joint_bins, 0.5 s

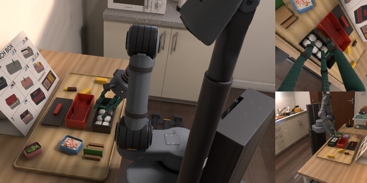R joints -45 98 11 131 29 55 -46, 446 -11 901, 41 29 -86, 71 50 50, 48. Torso joints 665. Base. Camera -215 601 1672, 50 -63 -59, -75 -66 7

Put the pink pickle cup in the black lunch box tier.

107 91 112 117 100 126 179 131 128 128 128 128
